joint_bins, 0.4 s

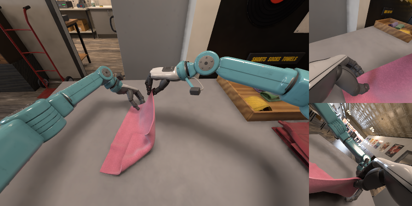R joints 101 33 -88 91 113 -33 -27, 567 14 990, 12 39 -91, 27 87 41, 0, tips 17 39 126, 22 51 126, 7 48 125. L joints 83 16 -67 39 104 -71 7, 624 73 855, -55 -49 -68, -83 44 36, 30, tips 15 -24 124, 21 -69 125, 4 -69 125. Torso joints 226. Base. Head 0 43. Camera 186 0 1285, 73 0 -68, 0 -100 0

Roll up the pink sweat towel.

128 128 128 128 128 128 128 0 128 128 128 128 128 128 128 128 128 133 115 129 100 131 115 113 58 128 125 128 128 130 128 128 132 128 128 128 128 128 128 128
